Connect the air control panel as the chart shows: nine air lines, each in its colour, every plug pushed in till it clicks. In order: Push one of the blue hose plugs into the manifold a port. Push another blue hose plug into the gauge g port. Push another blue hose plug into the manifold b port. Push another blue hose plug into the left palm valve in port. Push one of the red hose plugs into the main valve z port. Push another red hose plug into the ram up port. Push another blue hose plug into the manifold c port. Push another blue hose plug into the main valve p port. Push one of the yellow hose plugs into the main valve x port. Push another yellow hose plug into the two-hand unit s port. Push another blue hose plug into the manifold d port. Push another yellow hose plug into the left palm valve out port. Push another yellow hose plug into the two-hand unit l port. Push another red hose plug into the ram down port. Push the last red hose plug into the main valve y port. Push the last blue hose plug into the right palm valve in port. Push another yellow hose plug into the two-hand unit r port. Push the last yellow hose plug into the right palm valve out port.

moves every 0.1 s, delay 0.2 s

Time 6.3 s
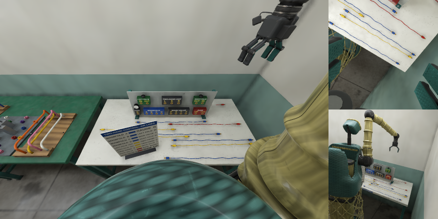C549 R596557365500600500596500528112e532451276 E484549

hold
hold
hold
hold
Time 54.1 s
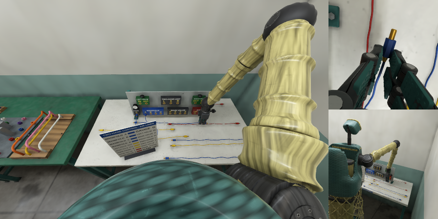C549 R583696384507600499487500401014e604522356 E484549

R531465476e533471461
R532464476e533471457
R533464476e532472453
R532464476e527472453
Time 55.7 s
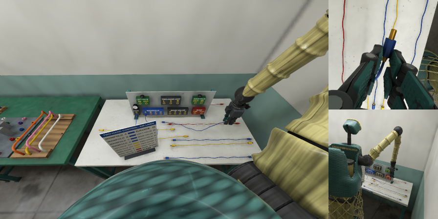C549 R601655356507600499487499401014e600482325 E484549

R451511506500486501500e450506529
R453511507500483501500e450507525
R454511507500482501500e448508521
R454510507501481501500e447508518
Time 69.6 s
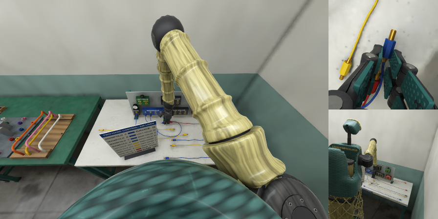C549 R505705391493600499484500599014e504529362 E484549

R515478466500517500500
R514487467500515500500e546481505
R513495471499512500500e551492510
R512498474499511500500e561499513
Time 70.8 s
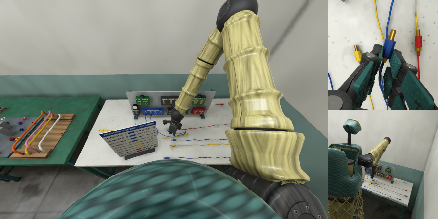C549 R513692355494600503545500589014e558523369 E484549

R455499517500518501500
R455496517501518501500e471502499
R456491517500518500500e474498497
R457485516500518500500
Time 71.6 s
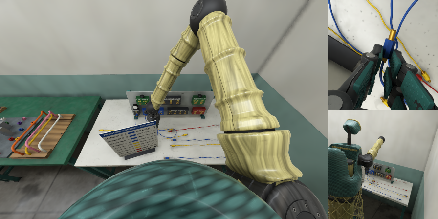C549 R476684368497600505585500552014e536520366 E484549

R474462510500518501500
R474461510500518501500e499481489
R475464509499517500500e496484490
R477470510500515500500e496489493
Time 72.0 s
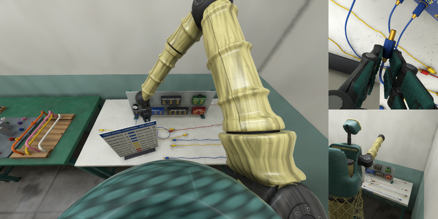C549 R464667373498600507596500527014e536511362 E484549

R481480510500512500500e494494496
R485494510500509500500
R490505509500506500500
R495510505500503500500
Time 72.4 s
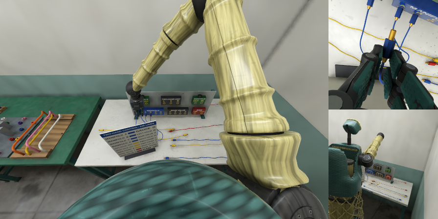C549 R455656378499600507600500506014e533509360 E484549

R499509502
R500505500
R500501500
hold
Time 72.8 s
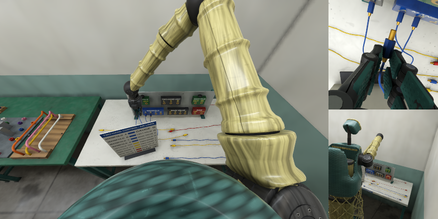C549 R453660380500600506600500502014e531512361 E484549

hold
hold
hold
hold
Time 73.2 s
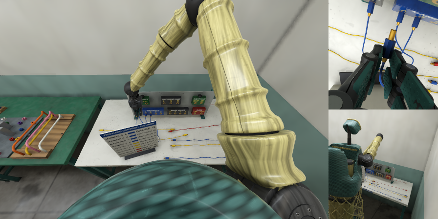C549 R453660380500600507600500502014e531512361 E484549

hold
hold
R498499507499501500500
R496498514
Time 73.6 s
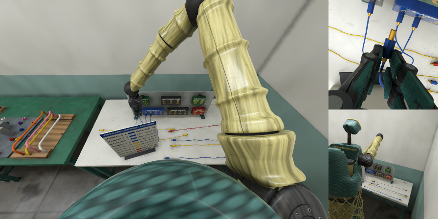C549 R453660380500600507600500502014e531512361 E484549

R496498517498501500500
R497499516498501500500
R498499514499501500500e503507504
R499499511e501504502
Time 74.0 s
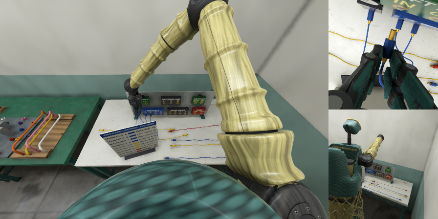C549 R451659387500600504600500500014e534517364 E484549

R499499509e501504502
R499500508e501502501
R500500507
R500500506
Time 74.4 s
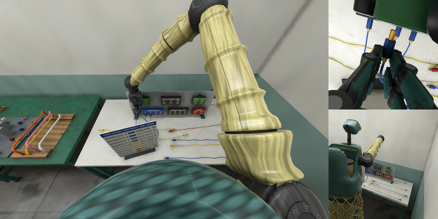C549 R451659391500600504600500500014e535518366 E484549

R500499505
R500499505
R500500505
hold
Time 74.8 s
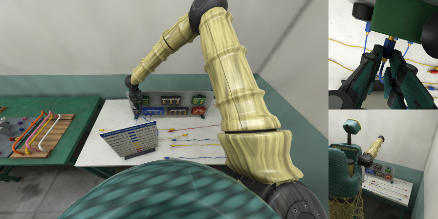C549 R451659393500600503600500500014e535520367 E484549

hold
hold
R500499504
R500499506
R500499508
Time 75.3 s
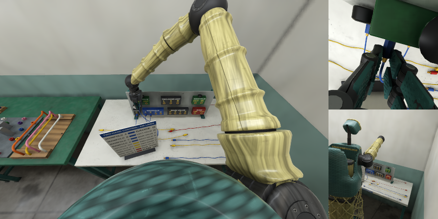C549 R451659394500600503600500500014e535520367 E484549

R500500510
R500500511
R500500512
R500500512
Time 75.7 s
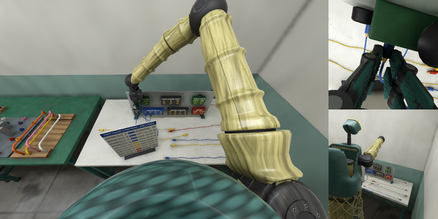C549 R451659395500600502600500500014e536521368 E484549

hold
R500499505
R500499502
R500499500
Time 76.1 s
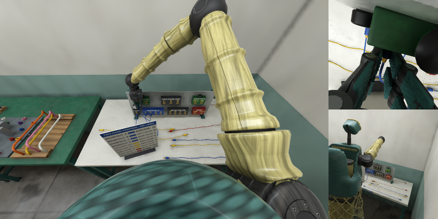C549 R451659396500600502600500500014e536522368 E484549

R500499498
hold
R500499498
hold
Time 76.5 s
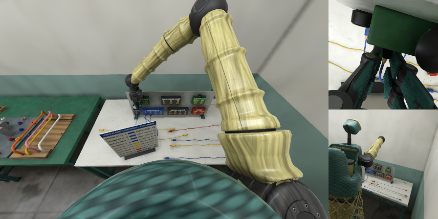C549 R451659395500600503600500500014e536520367 E484549

hold
R500499498500500500516
hold
hold
hold
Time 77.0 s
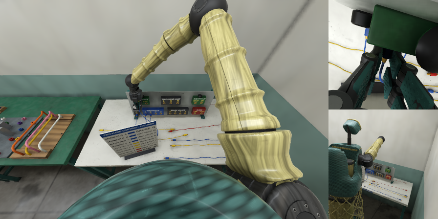C549 R450659395500600504600500500022e536520367 E484549

R501495497
R503487493e503488494
R509485486e507482492
R519491479e513482492
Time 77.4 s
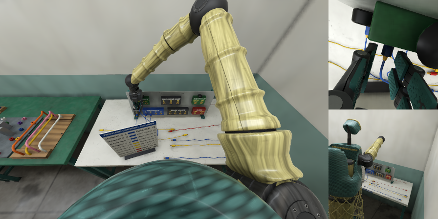C549 R451657394500600504600500500030e537518365 E484549

R529501476e516484493
R536511476e516488494
R540517476e515491496
R542520475e514493497
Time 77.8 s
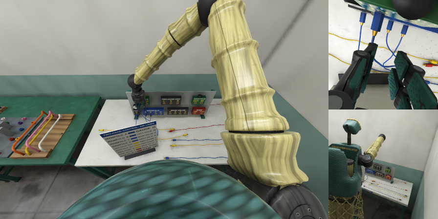C549 R461656385500600504600500500030e543510362 E484549

R542520476e510494496
R542521476e506495496
R539520478e503495497
R534517481e499496498
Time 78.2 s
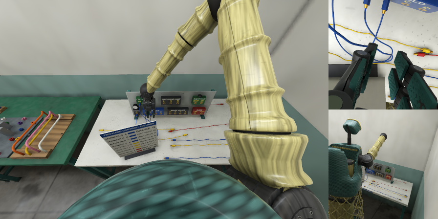C549 R480664375499600504600501500030e547507360 E484549

R527513484500497499500e499498499
R520510488500490499500e501500500
R516508491500485499500e503501501
R516508491500483500500e504502501
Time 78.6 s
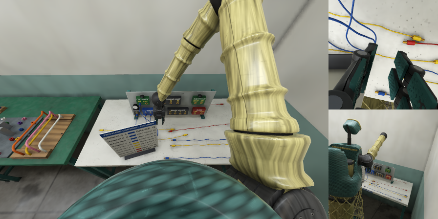C549 R494672367499600504600500504030e547506360 E484549

R517509491500482500500
R517508490500482500500
R516508490501482500500
R516509490501481500500
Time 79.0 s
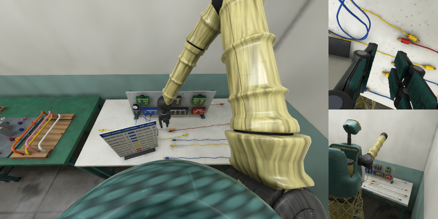C549 R501675363498600504595501530030e549507360 E484549

R517509490500481499500
R517508491500482499500
R517508491500482500500e513507505
R517509491500482500500e516509506
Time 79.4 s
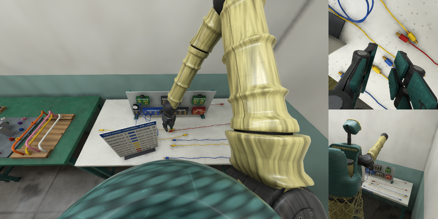C549 R509679359497600504583500556030e551509361 E484549

R518511494500482500500e512509505
R518512496500482500500e509510505
R515513499500482500500e504509505
R513514505501482500500e498509505
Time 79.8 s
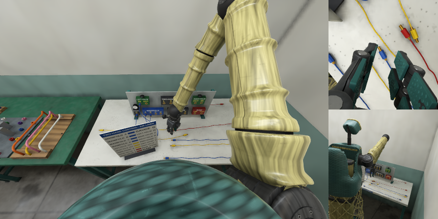C549 R516684355496600503564500577030e557513364 E484549

R510513510501482500500e489507504
R506512514500482500500e481504503
R501511518500482500500
R499509519500481500500
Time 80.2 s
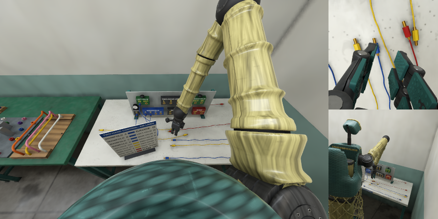C549 R522690358495600502539500592030e553516366 E484549

R498508519500482500500
R497509519501482500500
R497510518501482500500
R498510517500482500500
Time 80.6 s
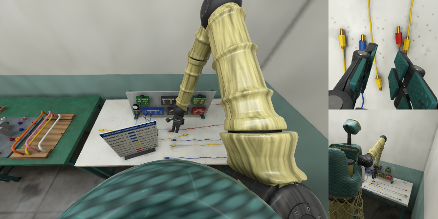C549 R522694367494600500512500599030e540518366 E484549

R497510515500484500500
R497509511500487501500
R499509507500491501500
R501509504501495500500
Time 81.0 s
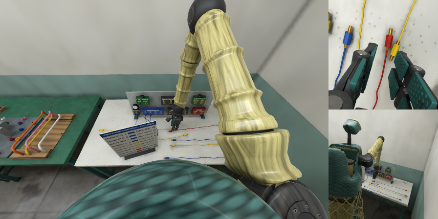C549 R520699374494600499486501599030e534522367 E484549

R500506502501497500500
R499502501
hold
R500500499
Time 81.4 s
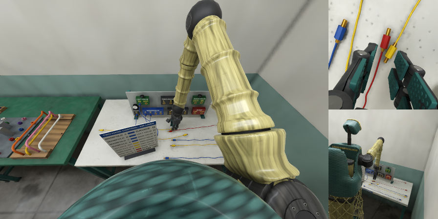C549 R520702375493600498478500598030e534525369 E484549

hold
R495500498500500499500
R487499496500500498500
R479499495501501497500
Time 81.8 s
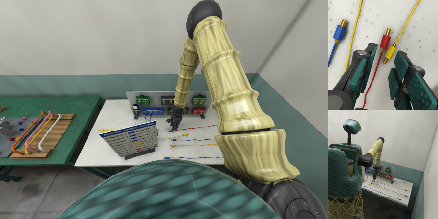C549 R520702375493600499478500598030e532525368 E484549

R474499494501501497500
R475504493501500497500
R480511494501500497500
R487519496500500498500
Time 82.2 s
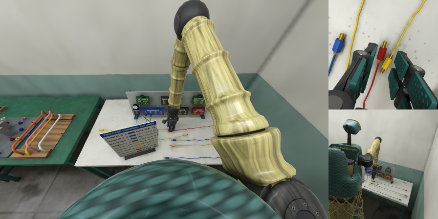C549 R511702373497600500479500598030e517525365 E484549

R494525498
R499525500
R502522500
R509515502
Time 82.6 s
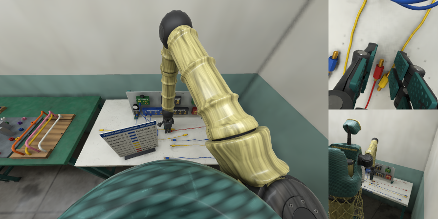C549 R506712372500600500479500598030e511535367 E484549

R519507504
R526504504
R529504505
R525504505
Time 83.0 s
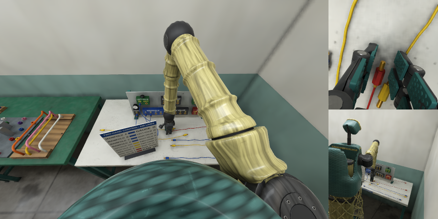C549 R511716373500600501478499598030e519539371 E484549

R518503503
R511503501
R506503500
hold
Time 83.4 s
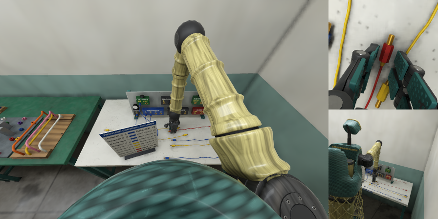C549 R520716375500600501478499598029e526538373 E484549

hold
hold
R500501499498500503500
R500499499497500506470
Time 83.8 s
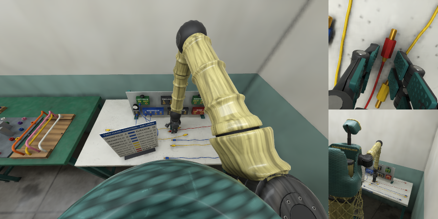C549 R520716375500600501478499598029e527538373 E484549

R500500499498500506500
hold
hold
R498501499
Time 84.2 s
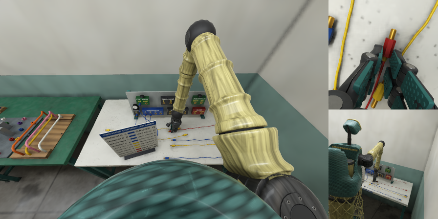C549 R520715375493600499478500598014e536538374 E484549

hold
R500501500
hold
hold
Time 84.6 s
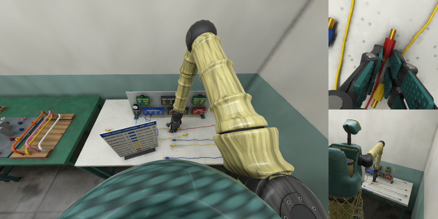C549 R520715375493600499478500598014e536538374 E484549

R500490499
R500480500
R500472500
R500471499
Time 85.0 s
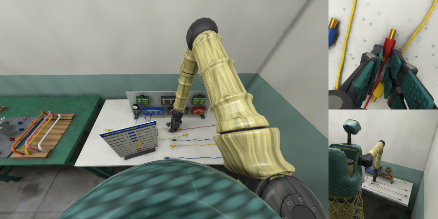C549 R520711375493600499478500598014e536534372 E484549

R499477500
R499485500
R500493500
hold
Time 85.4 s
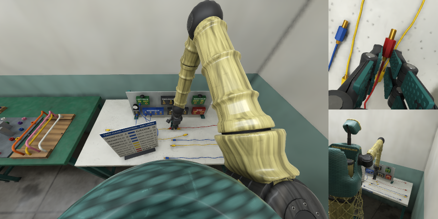C549 R520701375493600498478500598014e535524369 E484549

hold
hold
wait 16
R498499500500504500500
R496498500500508500500
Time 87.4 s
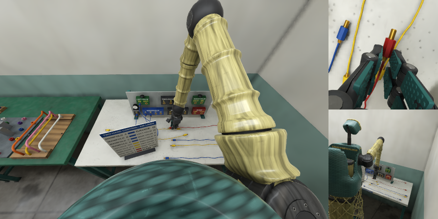C549 R520701375493600498478500598014e534524368 E484549

R494497500500511500500
R493497500500515500500
R492497500500517500500
R491497500500517500500
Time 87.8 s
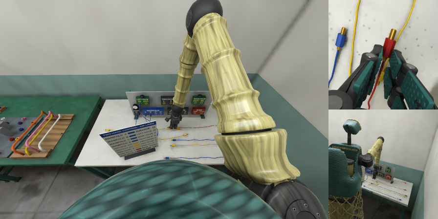C549 R518700375493600500495500600014e533523368 E484549

R491496500500517500500
R492496500500518500500
R492496500500518500500
R491497500500517500500
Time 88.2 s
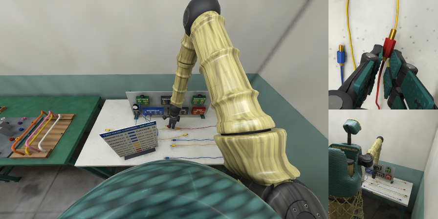C549 R514698375493600501523500597014e530521366 E484549

R491497500500517500500
R491496501500518500500
R492496500500518500500
R492496500500517500500
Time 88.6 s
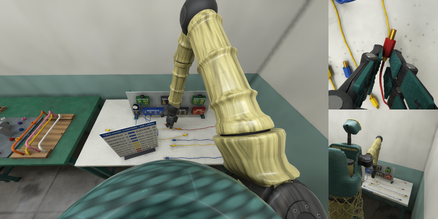C549 R510697375494600503548500588014e527520365 E484549

R491497500500517500500
R491497500500518500500e497498498
R491497500500518500500e499498499
R492496500500517500500e494497497
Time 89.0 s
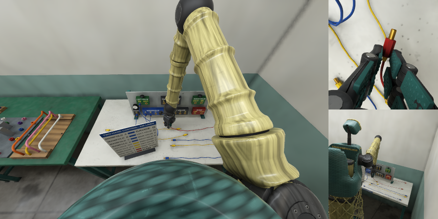C549 R507696375495600505570500571014e524519364 E484549

R492496500500517500500e491497496
R491497500500518500500e491497496
R491496501500518500500e488497495
R492496501500517500500e484496493
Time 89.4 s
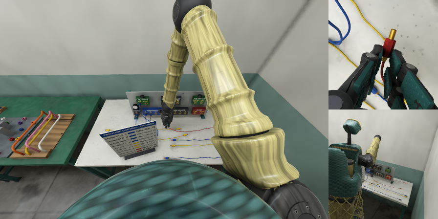C549 R503694376497600506587500549014e521518362 E484549

R491496500501517500500e483497493
R491497500501517500500e492498496
R492497500500517500500e508499502
R492497500500516501500
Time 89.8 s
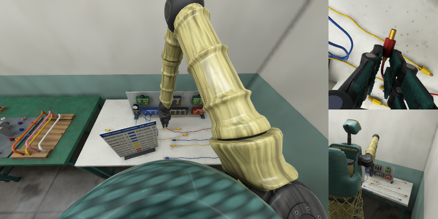C549 R500693376499600507597499525014e515517360 E484549

R490496501500514501500
R485494501500511500500
R475490501500506500500
R465486501e513499503
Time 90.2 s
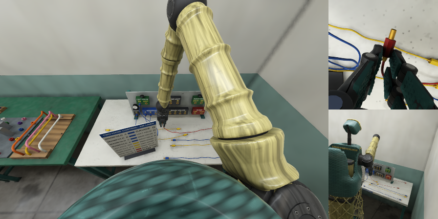C549 R495691376500600507600500503014e518516361 E484549

R465486501e509499502
R470489501e504500501
R479492500e502502501
R487495500e500500500
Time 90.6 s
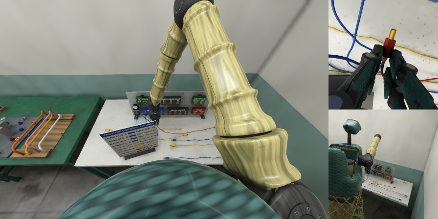C549 R480685377500600507600500502014e522515361 E484549

R494497500e499500500
R498499500e500500500
Re500500500
hold
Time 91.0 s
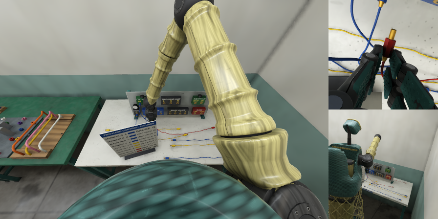C549 R477684377500600507600500502014e522515361 E484549

R499500500e499500500
R490499500e497502500
R480497501e495504500
R473495501e493504500
R473493502e494504501
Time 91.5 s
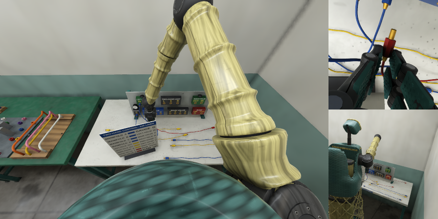C549 R472683377500600507600500502014e521516361 E484549

R488491502e502499500
R508490503e512493499
R529490503e523489499
R542492502e529486499
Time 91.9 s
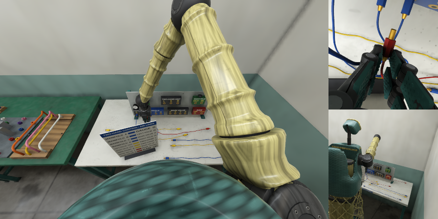C549 R468680378500600507600500502014e522515361 E484549

R549493501499500500500e532487499
R551493502e533486498
R551493502e534488497
R551493502
